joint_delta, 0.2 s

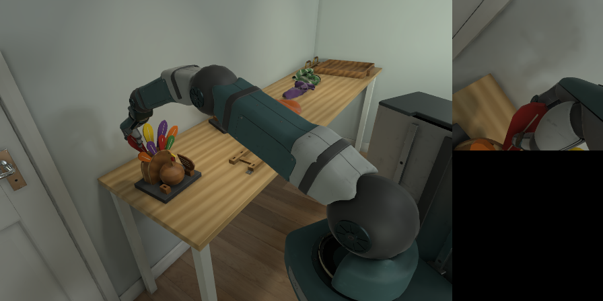R joints 68 64 48 26 -18, 355 -735 187, -13 -17 -98, 58 -81 6, 2, tips 15 38 124, 24 56 125, 7 55 125. Torso joints 703. Base. Camera 333 193 653, -28 -81 -52, -93 36 -7

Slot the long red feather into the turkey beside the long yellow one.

R503506498494498498t501509497i499496499m499495498 B500500500
